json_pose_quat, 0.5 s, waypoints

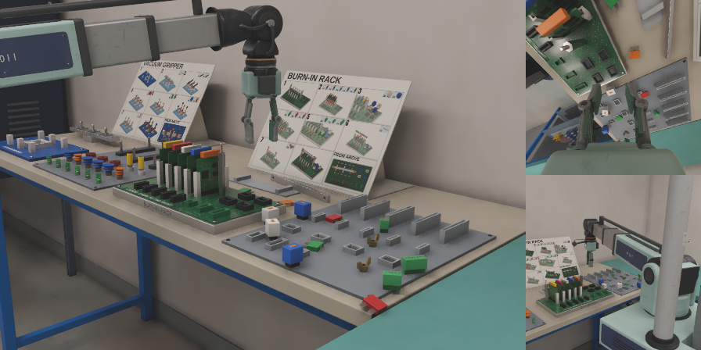R 695 -185 162, 1 0 -100, 91 -42 1, 40. Base. Camera -149 -1077 390, 67 70 -25, 73 -69 0
{"arm": {"position": [0.695, -0.185, 0.162], "rotation": [0.004, 0.844, 0.537, 0.005], "gripper": 0.040}, "base": [0.000, 0.000, 0.000]}

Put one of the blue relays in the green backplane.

{"arm": {"position": [0.709, -0.287, 0.108], "rotation": [0.006, 0.708, 0.706, 0.004]}}
